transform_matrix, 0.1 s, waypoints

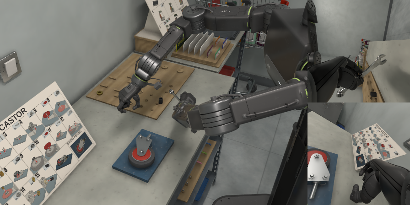R 625 -82 141, 0 0 -100, 90 43 0, 15, tips 14 20 91, 14 59 91, 5 36 62, -9 34 56, -18 33 50. L 406 -161 102, 30 -67 -67, 67 65 -35, 1, tips 13 -37 102, 19 -51 104, 5 -50 105, -8 -36 47, -18 -35 43. Base. Camera 580 904 938, -4 -79 -61, -100 5 0
right matrix: -0.431 0.902 0.001 0.625 0.902 0.431 0.000 -0.082 -0.001 0.001 -1.000 0.141; gripper: 0.015; thumb: 0.014 0.020 0.091; index: 0.014 0.059 0.091; middle: 0.005 0.036 0.062; ring: -0.009 0.034 0.056; little: -0.018 0.033 0.050
left matrix: -0.674 0.674 0.304 0.406 0.347 0.652 -0.675 -0.161 -0.652 -0.349 -0.673 0.102; gripper: 0.001; thumb: 0.013 -0.037 0.102; index: 0.019 -0.051 0.104; middle: 0.005 -0.050 0.105; ring: -0.008 -0.036 0.047; little: -0.018 -0.035 0.043
base: 0.000 0.000 0.000

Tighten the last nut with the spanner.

right matrix: -0.426 0.905 -0.003 0.626 0.905 0.426 0.000 -0.082 0.001 -0.002 -1.000 0.141; gripper: 0.016; thumb: 0.013 0.020 0.090; index: 0.014 0.059 0.092; middle: 0.005 0.037 0.061; ring: -0.009 0.034 0.055
left matrix: -0.908 0.400 0.124 0.399 0.247 0.752 -0.611 -0.180 -0.338 -0.524 -0.782 0.089; gripper: 0.000; thumb: 0.014 -0.041 0.101; index: 0.019 -0.048 0.103; middle: 0.005 -0.048 0.104; ring: -0.008 -0.036 0.046; little: -0.018 -0.034 0.044
